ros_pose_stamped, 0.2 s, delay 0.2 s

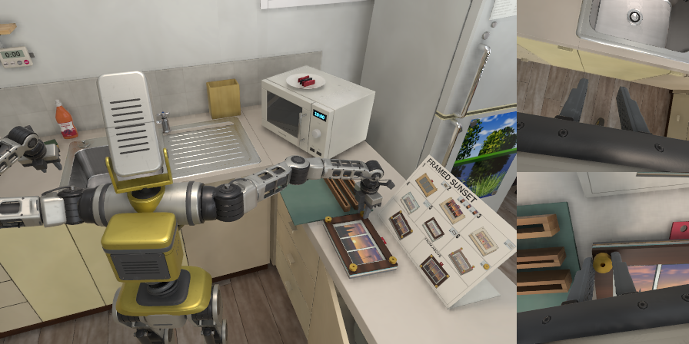R 287 -725 47, 0 0 -100, -93 -36 0, 24. L 306 423 285, 47 13 -87, 26 -96 0, 40. Base. Camera -698 -303 1007, 80 -1 -60, -2 -100 -1
right_pose: {position: {x: 0.2867, y: -0.7249, z: 0.0471}, orientation: {x: 0.824, y: -0.567, z: 0.002, w: 0.001}}
right_gripper: {position: 0.0239}
left_pose: {position: {x: 0.3059, y: 0.4233, z: 0.2848}, orientation: {x: -0.959, y: -0.128, z: -0.252, w: 0.035}}
left_gripper: {position: 0.0399}
base: {forward: 0.0000, left: 0.0000, turn_left: 0.000}

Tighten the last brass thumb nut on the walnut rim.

right_pose: {position: {x: 0.2867, y: -0.7248, z: 0.0442}, orientation: {x: 0.824, y: -0.567, z: 0.002, w: 0.001}}
right_gripper: {position: 0.0339}
left_pose: {position: {x: 0.3061, y: 0.4225, z: 0.2851}, orientation: {x: -0.959, y: -0.127, z: -0.252, w: 0.036}}
